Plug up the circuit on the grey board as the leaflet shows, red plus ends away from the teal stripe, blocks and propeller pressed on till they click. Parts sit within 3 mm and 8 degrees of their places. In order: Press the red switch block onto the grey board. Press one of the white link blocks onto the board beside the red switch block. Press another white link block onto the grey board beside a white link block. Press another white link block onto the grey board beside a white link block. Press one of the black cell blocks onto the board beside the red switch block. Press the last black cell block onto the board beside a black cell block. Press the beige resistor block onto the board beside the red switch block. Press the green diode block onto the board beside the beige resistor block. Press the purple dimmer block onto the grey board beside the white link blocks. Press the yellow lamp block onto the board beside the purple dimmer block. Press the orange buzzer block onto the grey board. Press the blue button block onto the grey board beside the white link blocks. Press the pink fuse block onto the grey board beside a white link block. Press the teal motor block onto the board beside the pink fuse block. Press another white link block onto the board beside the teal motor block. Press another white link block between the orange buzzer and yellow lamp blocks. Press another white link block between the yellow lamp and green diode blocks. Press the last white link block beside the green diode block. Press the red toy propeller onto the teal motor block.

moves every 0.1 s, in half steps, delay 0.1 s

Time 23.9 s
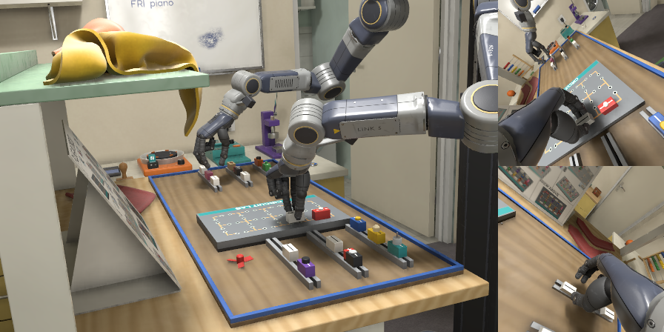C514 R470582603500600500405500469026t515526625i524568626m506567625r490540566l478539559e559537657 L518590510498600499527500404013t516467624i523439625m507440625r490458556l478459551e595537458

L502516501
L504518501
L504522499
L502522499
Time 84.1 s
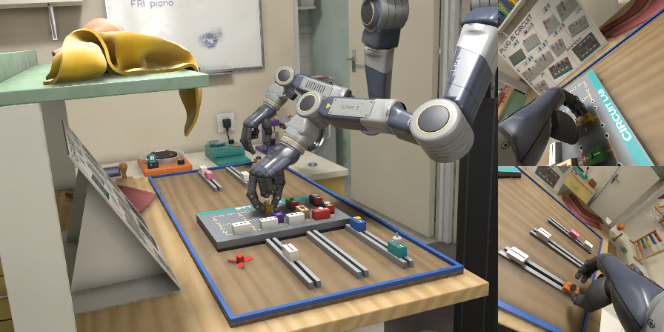C514 R502586649500600500405500470027t515526625i524568626m506567625r490540566l478539559e588562626 L504591529496600498593505536015t514469624i524440625m506438625r490458556l478458551e584546481

R502534499t500506500i500494500m500495500 L508482502t500503500i500496500m500496500
R504522499t500506500i500494500m500495500 L509468498t500503500
R504512499t500506500i500494500m500495500 L518462488i500498499m500498499
R502508499t500501500i500496500m500495500 L535464479i500498500r500502502l500501501e519498476
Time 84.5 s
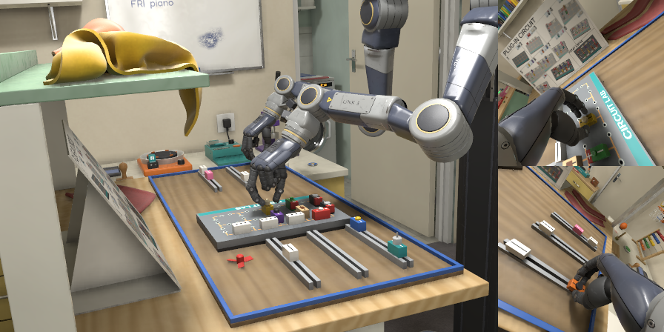C514 R502592649500600500405500469016t515531625i524562626m506562625r490540566l478539559e589563624 L505586529496600497593505535022t514472624i524436625m506435625r490458556l478458551e584546480

Rt501508497i499496498m500497498r500501499 L565480460501502498500t501501500i500498500m500499500r500502506l501502505e552512463
Rt502516494i498493497m500495497r500500497l501500498 L591494445501504496500i499498500l500501504e589526459
Rt503524491i498491496m500492496 L602500440501504496500m500499501l500501503e611526461
R502500499t503522492r500500497l501500497 L602500440501502496500t500501500r500500502l500500502e609508454
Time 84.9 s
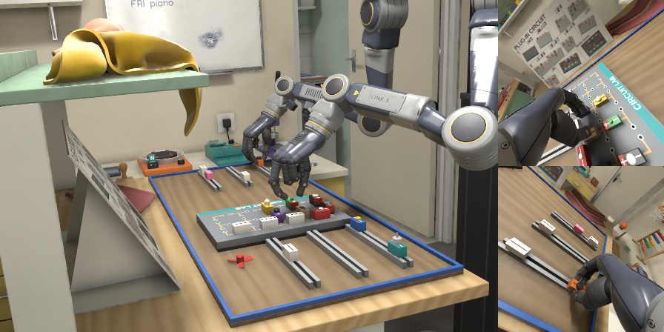C514 R502593649500600501405500469013t515532624i524561625m506561625r490540564l479540558e589563623 L520582520497600498594503534024t515473624i524433625m506433625r490460561l478460555e595549473

R502488499i498490496m499491496r500500497 L603500438501502496500r500500502e605488444
R502472499t502520493i498489496r500500497l501500498 L601502437502504494500r500500502l500500502e603470438
R500460485r500500497l500500498 L590502446r500500502e591460445
R500460465 L574504459501502496500r500500502l500500502
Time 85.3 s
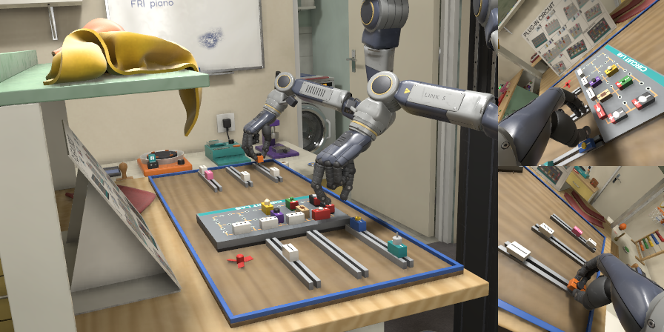C514 R502589649500600501405500469013t515533624i523561625m506561625r490540561l479540556e589563624 L541582507499600500595501532026t515473624i524433625m506433625r490460564l478460557e619547461

R496474432r500501497l500500498 L547504474r500500502
R492490402 L520504487
R489500385r500501498l500501498 Ll501501501
R489502378 L502502499
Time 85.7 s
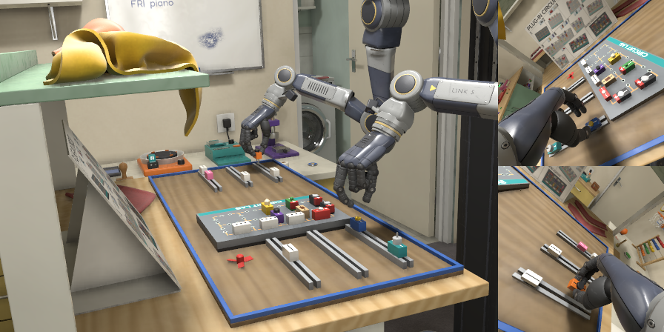C514 R500584632500600501405500469013t515533624i523561625m506561625r490540558l479540553e590563620 L549582502500600500595500531026t515473624i524433625m506433625r490460566l478460559e631541455

R491502379
R493500379r500501499l500501499
R493502379
R491502377
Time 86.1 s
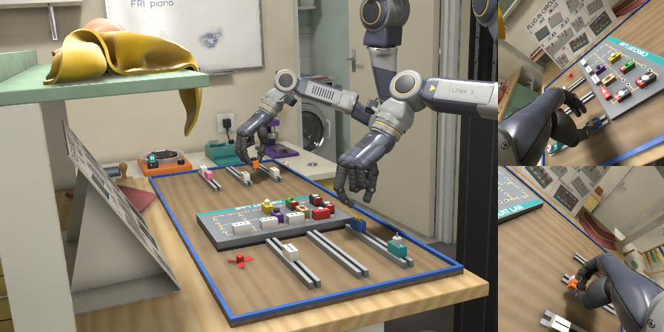C514 R498584605500600501405500469013t515533624i523561625m506561625r490541557l478541552e592564614 L550582502501600500595499531026t515473624i524433625m506433625r490460566l479461559e631541455

R491502379r499501499l500501499e468496533
R491502379e449492542
R490502381e429488538
R491502379e411484527
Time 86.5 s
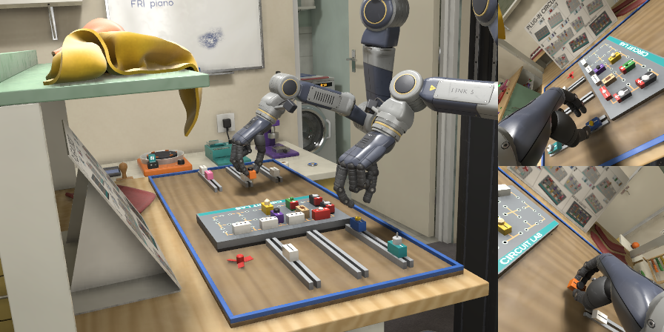C514 R495584575500600501405501468013t515533624i523561625m506561625r490542556l478542551e581562621 L550582502501600500595499531026t515473624i524433625m506433625r490460566l479461559e631541455

R491502379e400478507
R491500377e397472488
R491500377e401466468
R491500379e410462450
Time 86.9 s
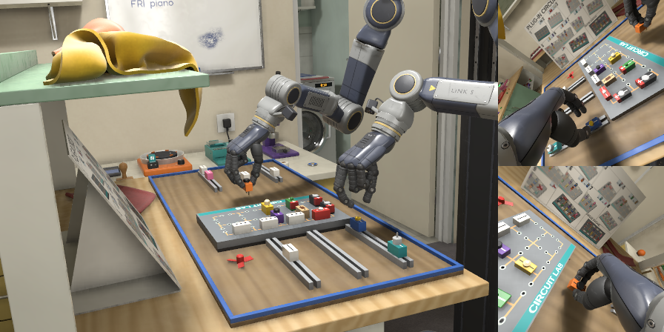C514 R492584552500600501405500468013t515533624i523561625m506561625r490542556l478542551e564558621 L549582502501600500595499531026t515473624i524433625m506433625r490460566l479461559e631541455

R492500390e426464440
R493502400e441466438
R495502428498502501500e460474451
R499500460
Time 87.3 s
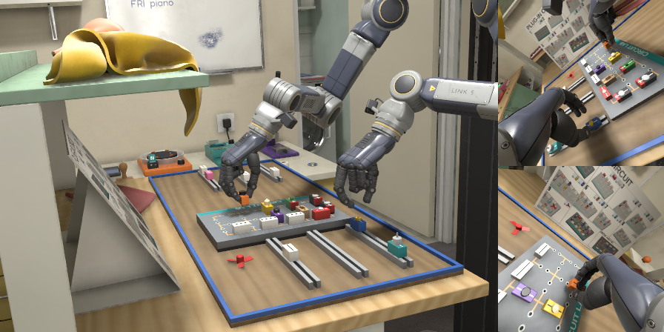C514 R490584528500600501405500469013t515533624i523561625m506561625r490542556l478542551e547550609 L550582502501600500595499531026t515473624i524433625m506433625r490460566l479461559e631541455

R500502485
R501508498
R499510502
R501510504
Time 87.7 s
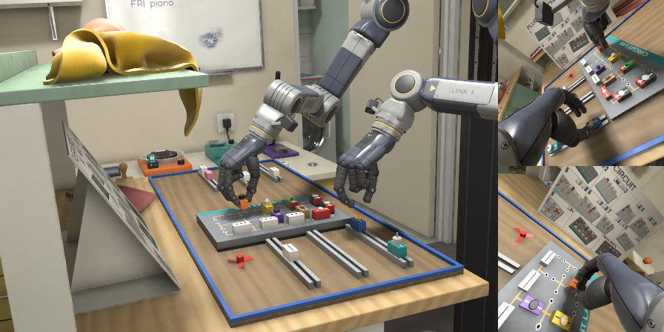C514 R490585524499600501405500469013t515533624i523561625m506561625r490542556l478542551e545548605 L550582502501600500595499531026t515473624i524433625m506433625r490460566l479461559e631541455

R501508502
hold
hold
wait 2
Rt501520493r500501500 L501502502
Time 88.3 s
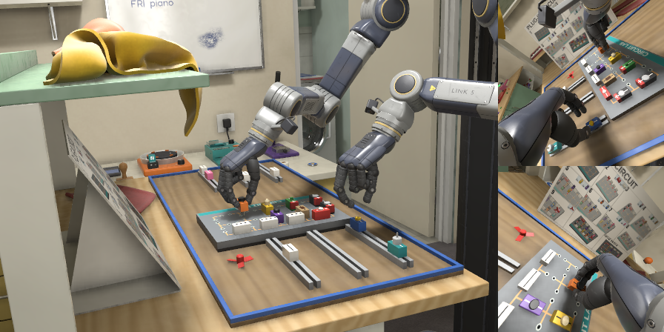C514 R490586524499600500405500469013t515533624i523561625m506561625r490542556l478542551e545549605 L550582502501600500595499531026t515473624i524433625m506433625r490460566l479461559e631541455

R501500504
L501502502
R501502504
hold
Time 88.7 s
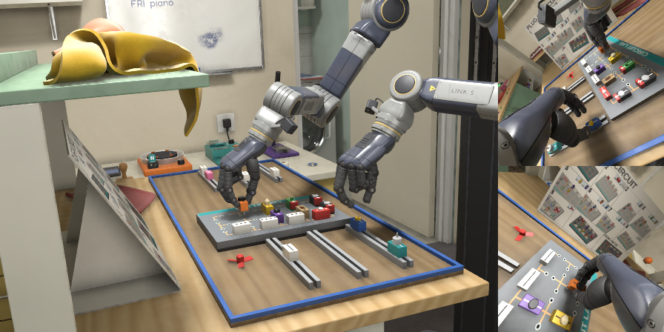C514 R490586525500600500405500469013t514533624i523561625m506561625r490543556l478542551e545549605 L549582502501600500595499531026t515473624i524433625m506433625r490460566l479461559e631541455

hold
R502502501
R502508501499500504500
R502514501
R501514502499502502500
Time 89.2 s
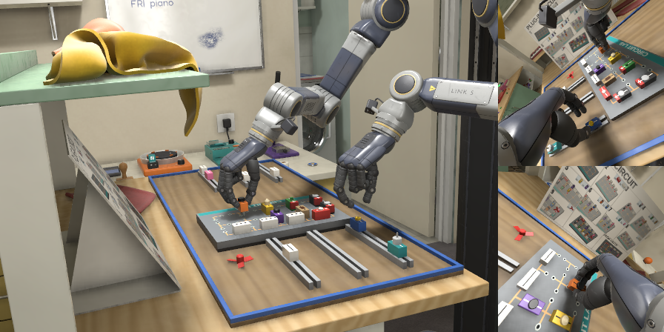C514 R490587525498600500405499469013t514533624i523561625m506561625r490543556l478542551e546549605 L549582502501600500595499531026t515473624i524433625m506433625r490460566l479461559e631541455

R501514502
R502514501 L501502502
R502516501
R501516502
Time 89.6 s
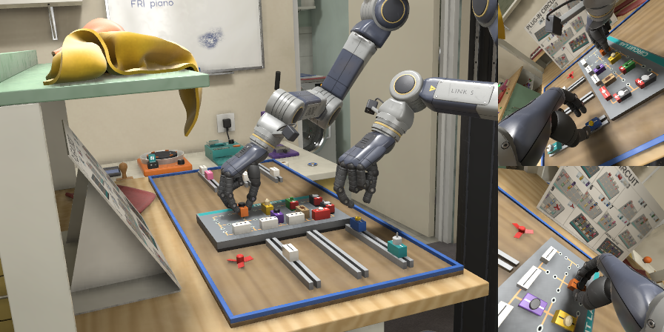C514 R490590525498600500405498470013t514533624i523561625m506561625r490543556l478542551e547550605 L549582502501600500595499531026t515473624i524433625m506433625r490460566l479461559e630541455

R501514502
R501518502
R501522502
R501524502
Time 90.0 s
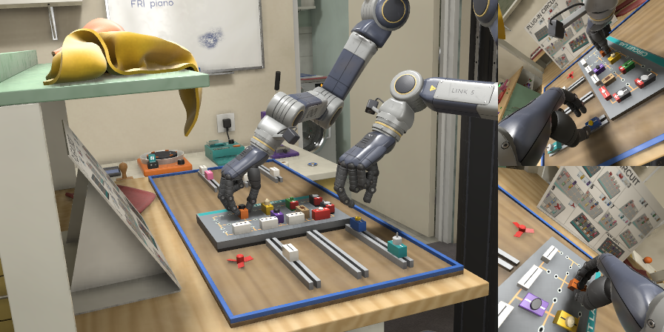C514 R490591525497600500405497470013t514533624i523560625m506561624r490543556l478542551e547550605 L550582502500600500595500531026t515473624i524433625m506433625r490460566l479461559e630541455

R501524504501500498500
Rt504521493i499490497
hold
hold
